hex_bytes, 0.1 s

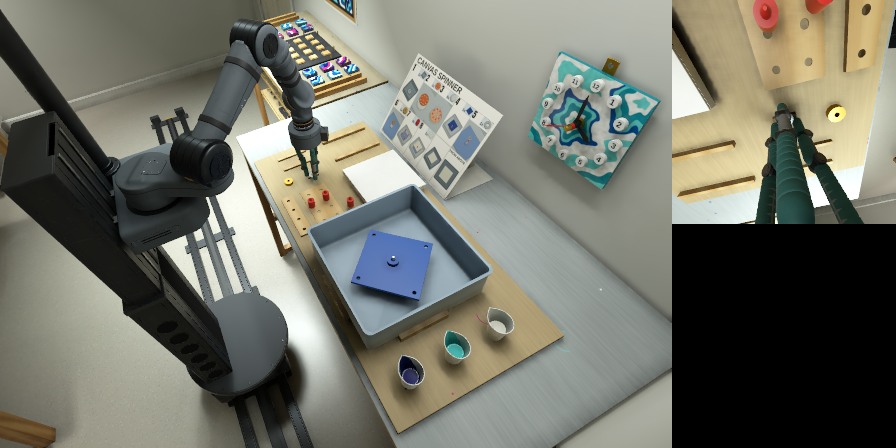R -160 886 960, 0 100 0, -56 0 -83, 26. Base. Camera 1737, -7 77 63, 100 9 0

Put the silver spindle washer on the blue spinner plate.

8068017C6800800800D7E800800800
